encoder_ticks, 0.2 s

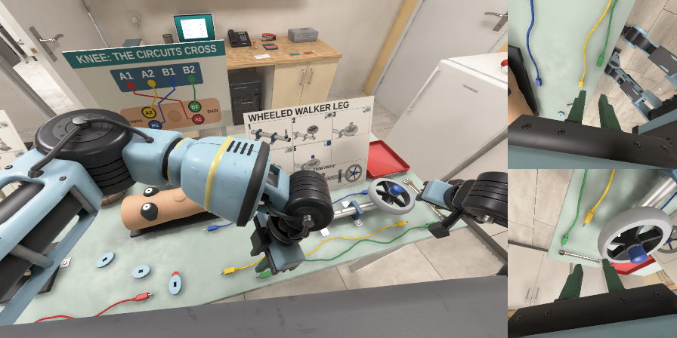R joints 111 95 -106 130 -139 70 -94, 400 -509 117, 42 -37 -83, 62 78 -3, 36. L joints 114 -4 -101 103 -80 96 30, 292 -26 121, -15 35 -93, -97 -22 7, 24. Torso joints 415. Base. Head -5 50. Camera 186 -7 557, 64 -5 -76, -8 -100 0
3316,3131,841,3532,468,2848,980,36,3346,1997,895,3225,1140,3144,2391,24,415,0,0,2048,1993,2616

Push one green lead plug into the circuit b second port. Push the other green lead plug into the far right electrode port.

3351,3173,733,3478,380,2759,1012,34,3320,1901,833,3124,1123,3167,2378,21,415,0,0,2048,1993,2616
